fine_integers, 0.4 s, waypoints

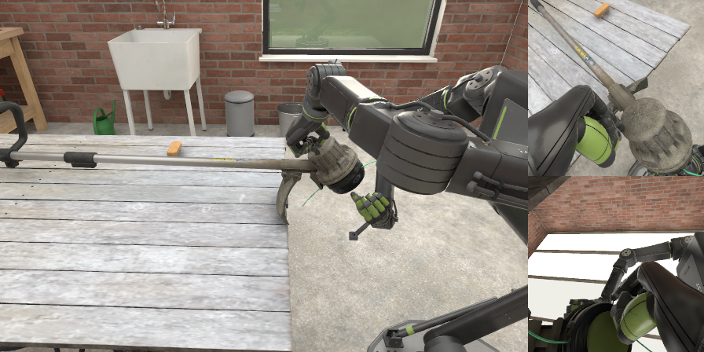R 336 -180 96, 66 -3 75, -14 98 15, 0, tips 21 44 80, 15 61 128, 6 43 75, -10 40 66, -22 39 60. L 441 -192 211, -43 -17 -88, -84 43 33, 0, tips 21 -44 80, 18 -45 124, 6 -43 74, -10 -40 66, -22 -39 60. Camera 538 590 620, 3 -85 -52, -100 -4 0
33594,-18004,9595,984,7112,1882,0,2097,4382,8031,1509,6089,12760,627,4341,7452,-1022,3990,6635,-2250,3886,5974,44085,-19213,21139,14644,-22248,-1351,0,2129,-4406,8018,1764,-4518,12360,589,-4324,7416,-1025,-3978,6629,-2241,-3903,5999

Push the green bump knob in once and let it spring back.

32424,-20383,8438,966,7097,1897,0,2138,4403,8004,1703,5012,12503,610,4317,7464,-1001,4005,6699,-2247,3872,6050,43657,-21448,22417,14530,-22366,-1295,0,2155,-4450,8013,1777,-4466,12325,588,-4324,7407,-1026,-3978,6702,-2238,-3904,5990
